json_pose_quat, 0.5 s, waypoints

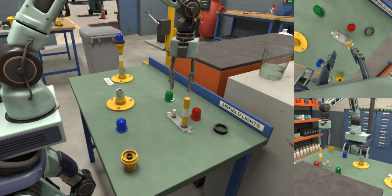R 557 -55 1002, 1 0 -100, 69 -72 0, 57. Base. Camera 108 -612 1335, 41 77 -49, 88 -47 0
{"arm": {"position": [0.557, -0.055, 1.002], "rotation": [0.001, -0.928, -0.373, -0.005], "gripper": 0.057}, "base": [0.000, 0.000, 0.000]}

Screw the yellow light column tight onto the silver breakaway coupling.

{"arm": {"position": [0.572, -0.083, 1.001], "rotation": [-0.003, -0.861, -0.508, -0.001]}}
